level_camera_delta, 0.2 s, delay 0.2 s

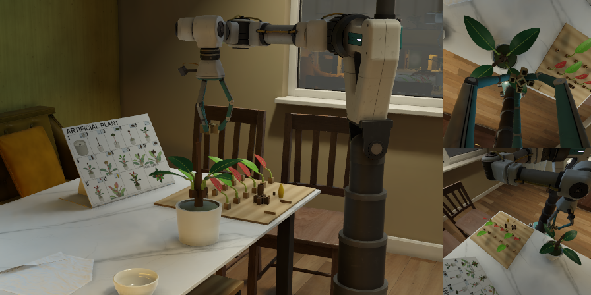R -29 363 1892, 2 100 -1, 52 0 86, 38, tips 0 -24 199, 22 13 200, -23 13 199. Base. Camera 698, 0 22 98, 100 -1 0

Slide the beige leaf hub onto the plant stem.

R461477433499495500485t500506498i493495498m507496498 B500500500
